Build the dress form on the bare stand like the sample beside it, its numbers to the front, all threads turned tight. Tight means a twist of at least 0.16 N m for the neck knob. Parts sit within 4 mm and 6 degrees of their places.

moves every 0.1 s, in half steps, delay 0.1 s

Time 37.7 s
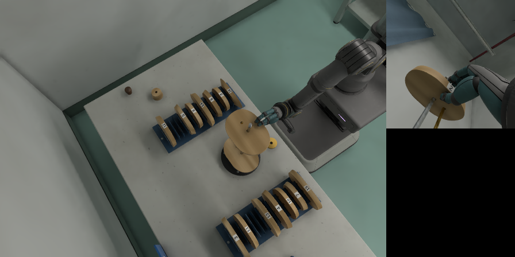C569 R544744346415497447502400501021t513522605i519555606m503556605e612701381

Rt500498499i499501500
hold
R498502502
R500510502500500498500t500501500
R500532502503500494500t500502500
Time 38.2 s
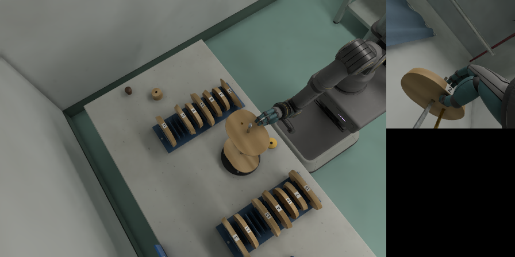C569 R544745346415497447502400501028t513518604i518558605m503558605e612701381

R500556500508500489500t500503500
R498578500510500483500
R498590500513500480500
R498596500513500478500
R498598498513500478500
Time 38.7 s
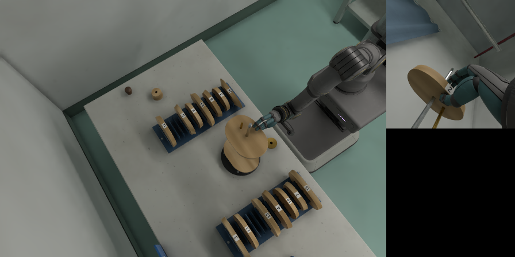C569 R544758346415508447493400495026t513520604i518558605m503558605e608706378

R498600498513500478500
R498600498513500478500
R498598500513498478500
R498598500513498478500
R498598500513500478500
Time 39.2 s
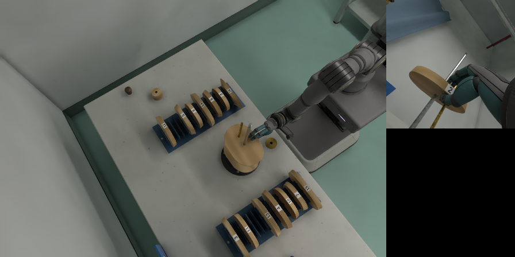C569 R543782345419528449477404485026t513520604i518558605m503558605e602717374

R500594500513500478500
R507574505510500483500
R519550511508500487500
R533516509505500491500
R547486499505500491500
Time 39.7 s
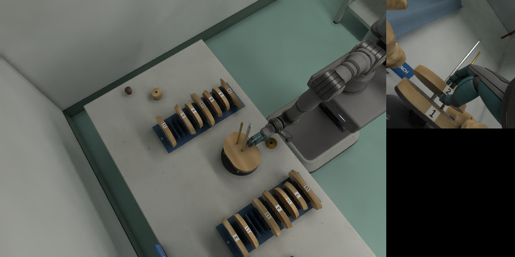C569 R545801346424544452463410477026t513520604i518558605m503558605e599727372

R555456471508500487500
R558436448513500482500
R562424430513500478500
R563420424516500476500
R560424418516500474500
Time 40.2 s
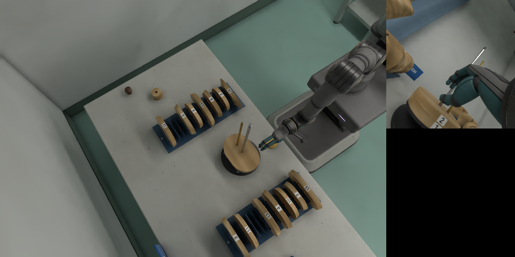C569 R557793339430556456453417470025t513520604i518558605m503558605e609710373

R553430413518500470500
R540444407521500467500
R526458405523500465500
R514474405523498463500
R505484408521498463500
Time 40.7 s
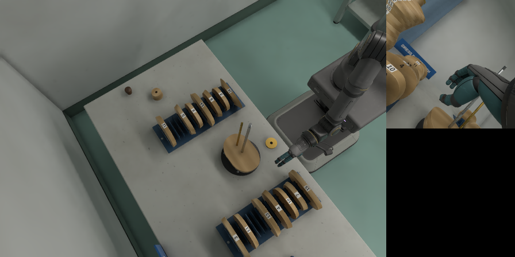C569 R568779319445577467435436459025t513520604i518558605m503558605e627692383

R497492409521500463500
R495496410523500463500
R491500410523500463500
R486504411521498463500
R474516411521498463500
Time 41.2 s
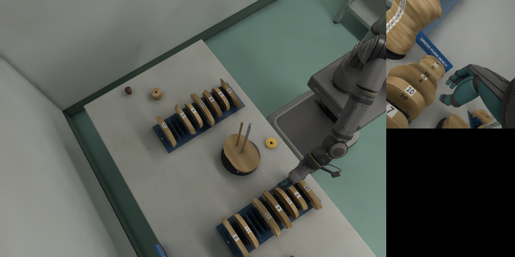C569 R569777298470594483420466450025t513520604i518558605m503558605e628694378

R463528418521498463500
R455536431519500466500
R455538449516500472500
R469528473
hold
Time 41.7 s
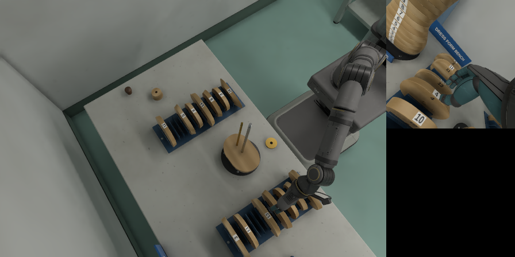C569 R563784280497600498415496447025t513520604i518558605m503558605e613713367

R496500499500500500500
R498496502500500500500
R498498502
hold
hold
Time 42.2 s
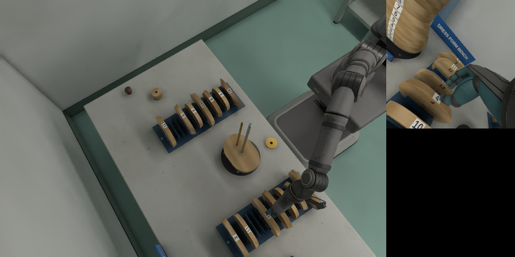C569 R561786279500600500416500446025t513520604i518558605m503558605e611718365

hold
B504500500
B514500500
B529500500
B544500500
B555500500
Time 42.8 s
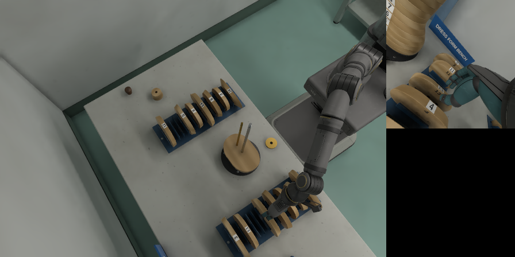C569 R555785275499600500416500446025t513520604i518558605m503558605e606717363

B560500500
B560500500
B557500500
B549500500
B536500500
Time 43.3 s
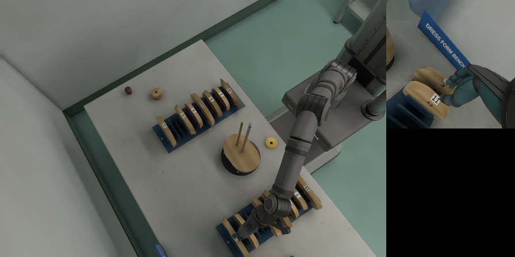C569 R529786258500600500416500446025t513520604i518558605m503558605e581717346

B521501500
hold
hold
hold
hold
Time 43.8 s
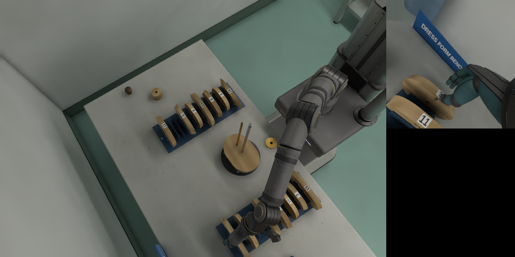C569 R523785254500600500416500446025t513520604i518558605m503558605e573717341

hold
hold
R501518506
R503536508
R503550508
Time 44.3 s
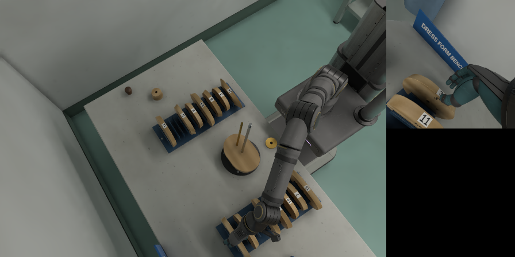C569 R523787255500600500415500447025t513520604i518558605m503558605e573718341

R501546504
R500532502
hold
hold
hold
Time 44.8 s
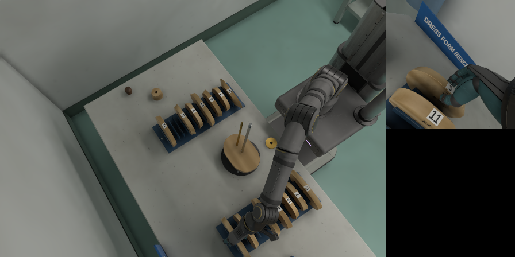C569 R523795255500600500415500447025t513520604i518558605m503558605e572720340

hold
R500502502t500504500i500494500m500495500
R500506500
Ri500494500m500495500
R500504500t500503501i500494500m500495500
Rt500498500i500494500m500495500
Ri500499500m500495500
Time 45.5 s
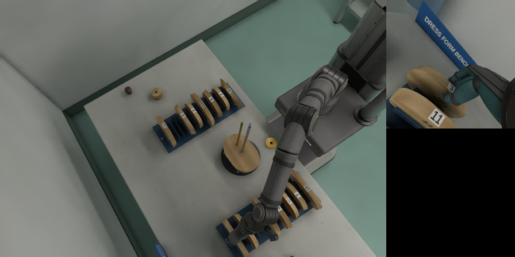C569 R523796255500600500416500447016t513523605i518552606m503552606e572721339

Rt500505499i500496499m500499500
Rt501514497i500494498m500499499
R500496502t502520494i499489496m500497498
R500490502t502520494i499488495m500495497
R500468502i499486495m501493497
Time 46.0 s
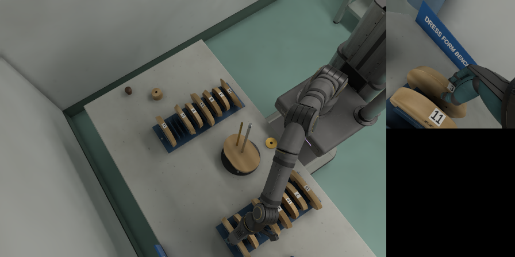C569 R524796255500600500416500446013t513525604i517550606m503551606e572721339

R500440502
R498412502
R498394502
R498386502
R500388502
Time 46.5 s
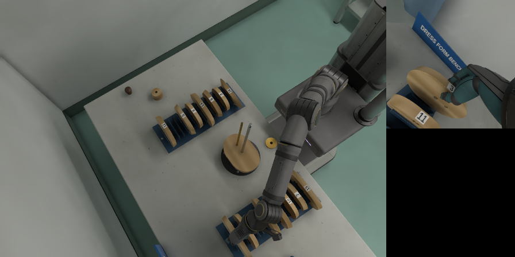C569 R523780255500600500416500446013t513525604i518550606m504551605e573715342

R500400502
R500416502
R500448502
hold
R500494502
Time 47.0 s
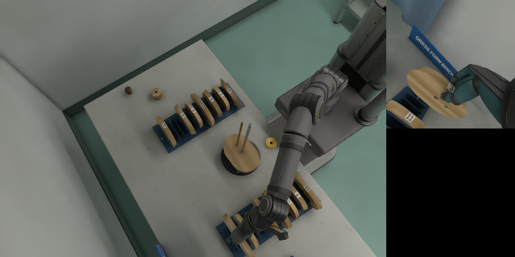C569 R524761255500600500416500446013t513525604i518550606m504550605e574711344

hold
hold
B496500500
B486500500
B471500500
B456500500
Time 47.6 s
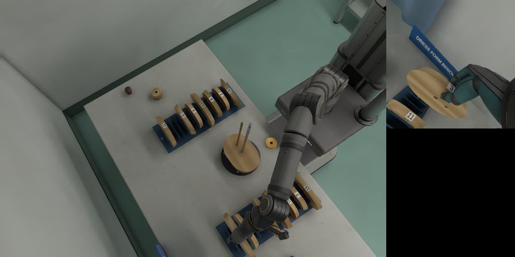C569 R525762256500600500416500446013t513525604i518550606m504550605e576711346

B446500500
B440500500
B440500500
B443501500
B452501500
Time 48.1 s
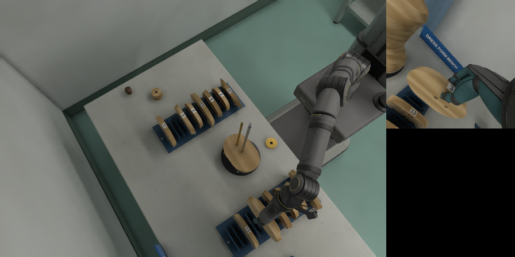C569 R548761271500600500416500446013t513525604i518550606m504550605e598711360

B464500500
B479500500
hold
hold
hold
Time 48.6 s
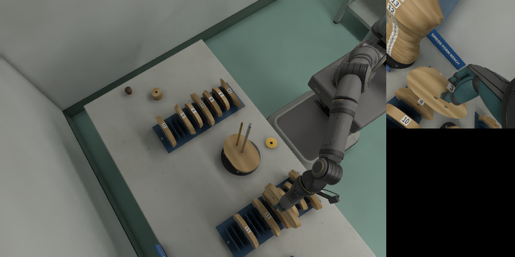C569 R562761280500600500416500447013t513525604i518550606m504550605e612711369

hold
hold
hold
hold
R503484510492500511500
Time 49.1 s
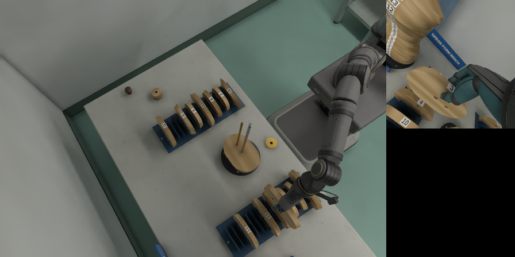C569 R562761280500600500416500446013t513525604i518550606m504550605e612711369

R509472521487500522500
R514460532481500532500
R515456534479500535500
R513456534477500537500
R515456534477500537500
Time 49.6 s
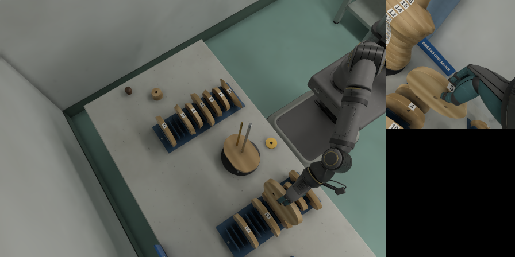C569 R563754284479597488418476448013t513525604i518550606m504550605e619699377

R513456536477500535500
R513456536477500535500
R513458536477500537500
R511458536477500537500
R509458538475500537500
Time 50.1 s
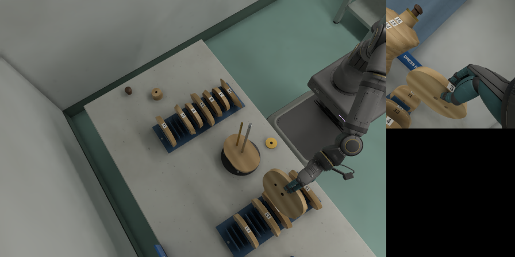C569 R566744292453583471430445455013t513525604i518550606m504550605e631689385

R505456539475500537500
R502456543477500537500
R497456548477500537500
R492456553476500539500
R486456559476500539500
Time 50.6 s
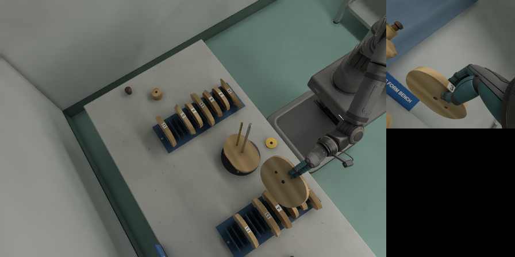C569 R566734301432559457450419468013t513525604i518550606m504550605e636685392

R479456566476500539500
R471456573477500537500
R467456578475500537500
R462456583475500537500
R455464593477500533500
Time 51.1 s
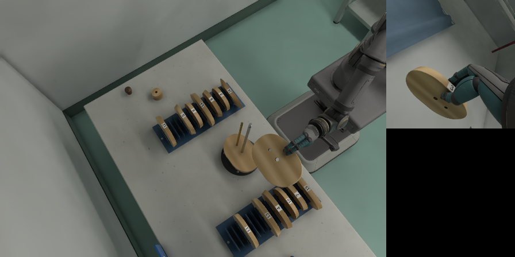C569 R560723317419527448477404485013t513525604i518550606m504550605e636684396

R445474603482500530500
R438490608487500522500
R436502606492500515500
R447520585495500507500
R463526561
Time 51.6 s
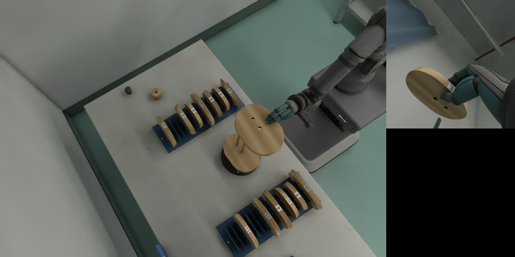C569 R548718340416506446496400497013t513525604i518550606m504550605e631685398

R481522532498502502500
Rt503519494m499495498
R498502502
hold
R498498500500500502500
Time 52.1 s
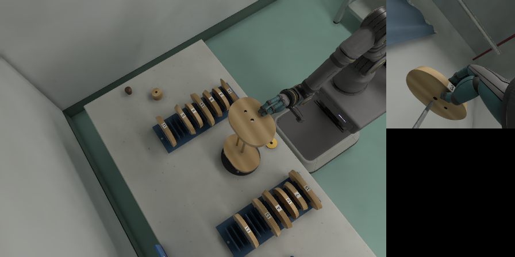C569 R544722346416504447496400498013t514525605i518550606m503550605e627686397

hold
hold
hold
hold
R492508497499496504500
R488516496501492506500
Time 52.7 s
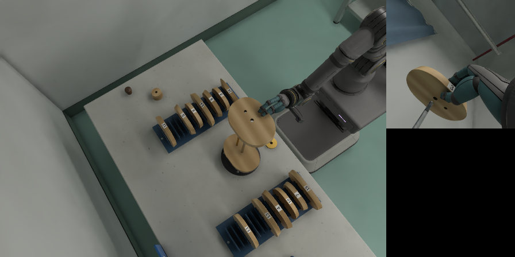C569 R544722345416504447497400498013t514525605i518550606m503550605e627686397

R488518496502492502500
R494510499505496497500
R500504500
R504504503
R503506505500500500500
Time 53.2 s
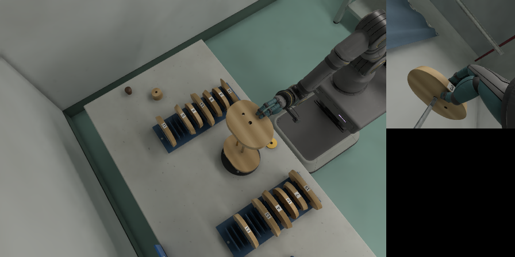C569 R543724345418504443498400496013t514525605i518550606m503550605e624688396

R503506505497500504500t501518494i499486494m501495498
R502512502493500509500
R500518500490500513500
R500516500492500511500
hold
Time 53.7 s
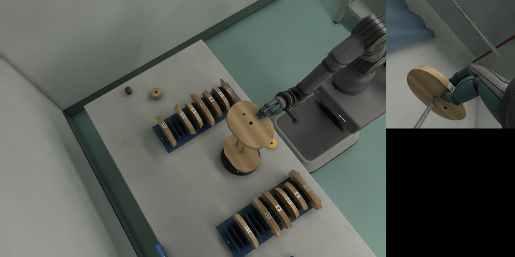C569 R543727345418499443502400499013t513525604i517550606m503551605e620690394

hold
hold
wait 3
R500514500502504500500
R500532500502506500500
R500552500500506502500
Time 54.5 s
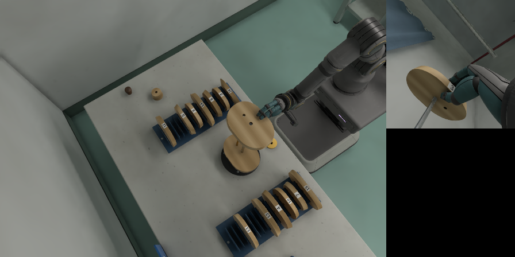C569 R543728345417496444505400500013t513525604i517550606m503551605e618691392

R500558500
R498552502
R498538502500500502500
R500524502
R500516500
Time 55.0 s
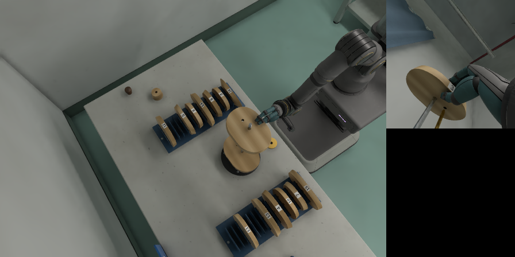C569 R543740345416495446506400500013t513525604i517550606m503551605e611698387

R500516500
R498516500
R498512502
hold
R500500502
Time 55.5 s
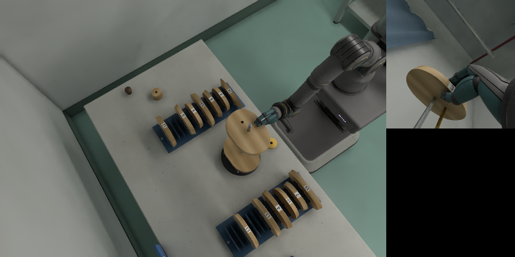C569 R543744345416495446506400500013t513525604i517550606m503551606e608701385

Rt500518494
hold
Rt500514496i500489496m500496498
R500500500t501505499i500496499m500498499
R500502500t501500500i500501500m500501500
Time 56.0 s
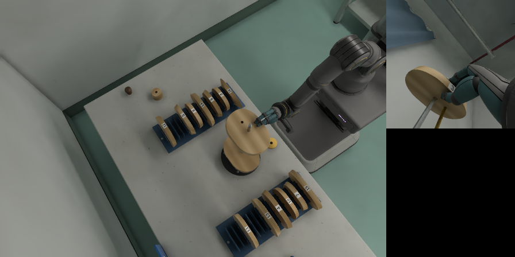C569 R543744345416495446506400500013t512525604i517550606m503551606e608701385

R500504500t501499500i500502500m500501500
R500510502500500498500t501499500i500502500m500502500
R498534502503500494500t500498500i500502500m500503500
R500560500506500487500t500495500i500506500m500506500
R500584500509500481500i500506500
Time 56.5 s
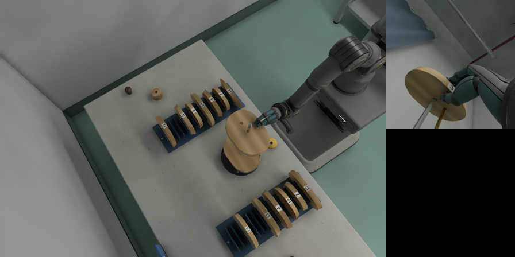C569 R543746345416496446505400499018t513522605i517552606m503553606e607702385

R500596500511500479500i500505499
R500602502511500477500t500501499
R500604500513502478500t500502500i501501500
R502604500513502478500t500503500i501500500
R500604500513502478500
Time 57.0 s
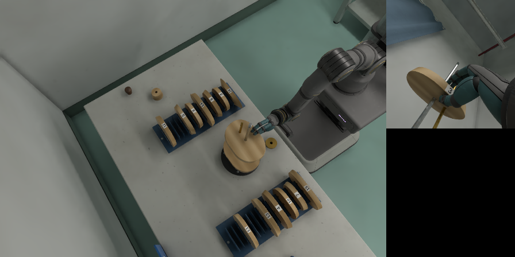C569 R544768345417514446489401491028t513518604i517559605m503558606e601712381

R500604502511500477500
R500602502511500477500
R505590505511500479500
R513570508508500483500
R529536510506500487500
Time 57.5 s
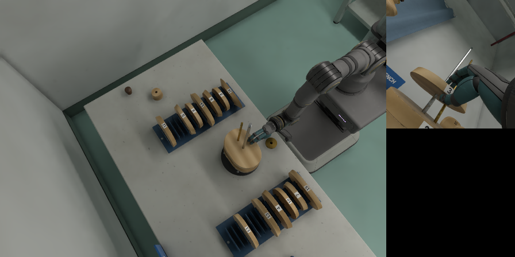C569 R544793345420533449473405482025t513520605i518558605m503558606e595725377

R546502506506500489500
R558466478510500483500
R562444446516500476500
R566430420520500471500
R567428413521500467500
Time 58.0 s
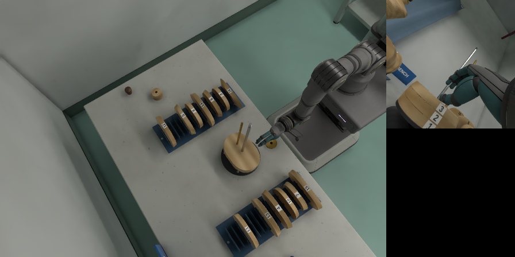C569 R554793342425546452461411476025t513521605i518558605m503558606e600717377

R561432410523500465500
R553440409523500463500
R540454407526500461500
R528468405524500461500
R516480405524500461500
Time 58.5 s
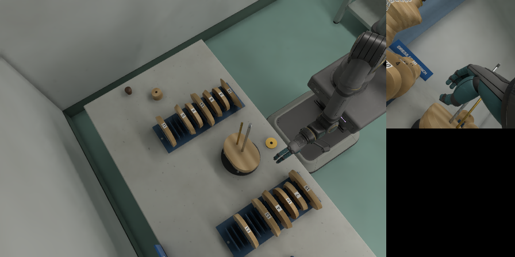C569 R568779322441572464439431461025t513521605i518558605m503558606e621693384

R507488406524498461500
R503492408524498459500
R499496409524500459500
R495502410524500461500
R488510411524498461500
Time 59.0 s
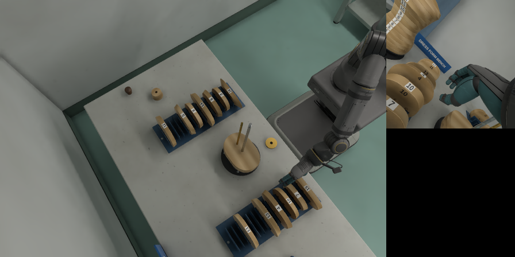C569 R571777301467592480422462451025t513521605i518558605m503558606e625693382

R476528416524498461500
R462546424521498463500
R461562446516500470500
R468566469511500479500
R482562487
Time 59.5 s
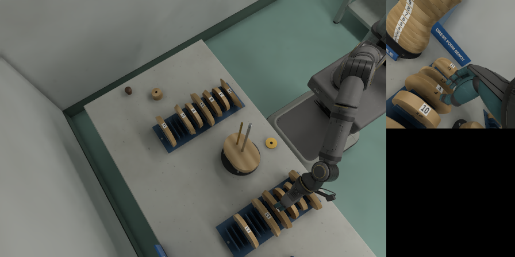C569 R567785283496600497416495446025t513521605i518558605m503558606e613710370

R492554497
R498534500500500500500
R500516502
hold
hold
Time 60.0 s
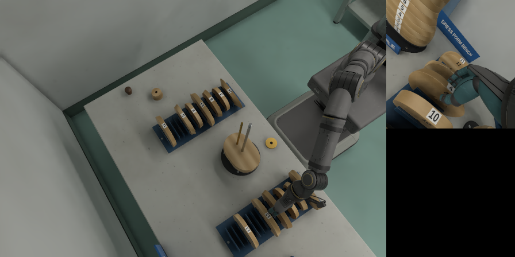C569 R565795281500600500416500447025t513521605i518558605m503558606e609718366

hold
R497500504t500503500i500497500m500496500
R497502504t500506500i500495500m500494500
R495502503m500494500
Rt500505500i500495500m500494499
R498500502t499500500i500495500m500498499
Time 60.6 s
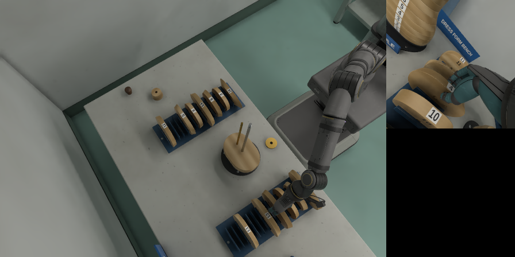C569 R564796281500600500416500446017t513525605i518554605m503554606e609718366

Ri500497500
Rt500509498i499497499m500497499
Rt501517495i499494497m501495498
R500496502t502521493i499490496m501493498
R500488502t502519493
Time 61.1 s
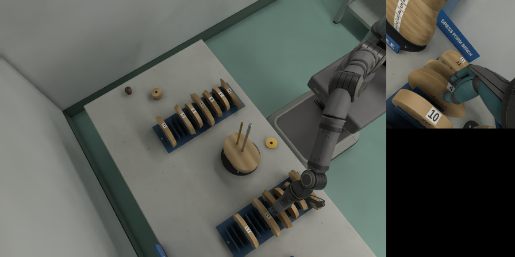C569 R564796281500600500415500447014t513526605i517552605m503552606e609718366

R500462502i500489496m500492497
R500430500
R500400500
R498380502
R497372504
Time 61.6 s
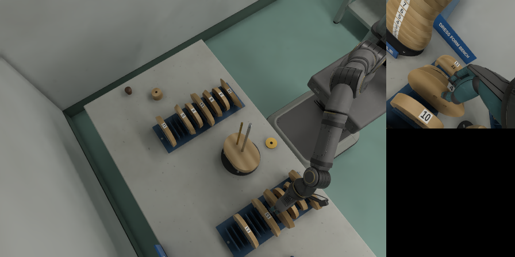C569 R564786281500600500416500446013t513527604i518552605m503552606e609714368

R499372506497500504500
R504390513492500515500
R509408521484500526500
R512430530479500533500
R513446534477500535500
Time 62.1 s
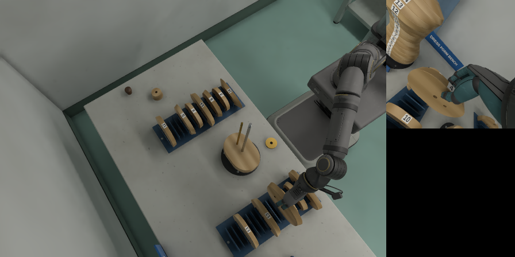C569 R565760283492600495416491447013t513527604i518552605m503552606e614703375

R513456534477500537500
R514458532479500537500
R512460532479500535500
R511460534477500535500
R509460534477500535500
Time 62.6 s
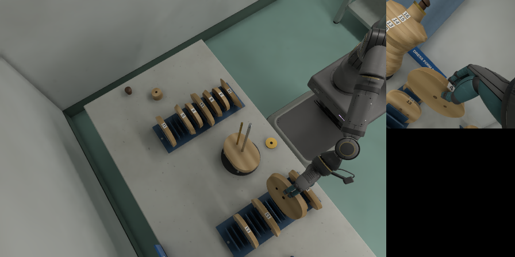C569 R567748290464591478424458451013t513527604i518552605m503552606e627691385

R509458534477500537500
R505458535477500537500
R503458539477500537500
R498458544477500537500
R493456548477500537500
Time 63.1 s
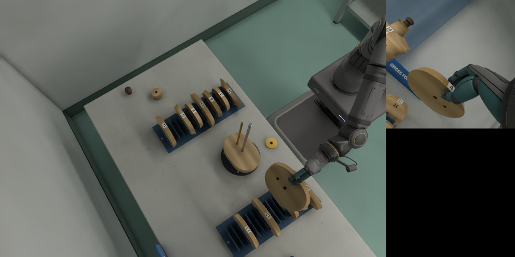C569 R568739297440571463440430462013t513527604i518552605m503552606e634686392

R487456551475500537500
R482456556477500537500
R475456563477500537500
R468456570477500537500
R463458576477500537500
